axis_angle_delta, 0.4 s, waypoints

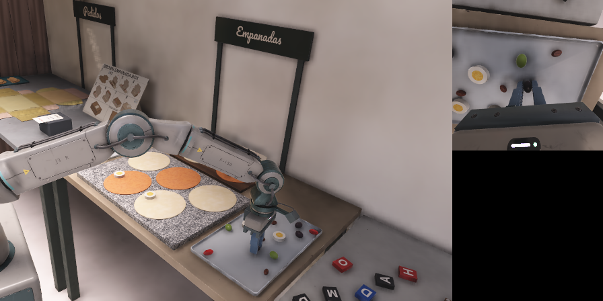R 689 -271 842, -1 0 -100, -92 -38 1, 18. Base. Camera 110 -804 1489, 58 70 -42, 80 -60 9

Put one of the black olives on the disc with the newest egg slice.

position: 0.0 0.0 3.7; rotation: -0.71 -0.70 -0.10 0.1; gripper: 1.7
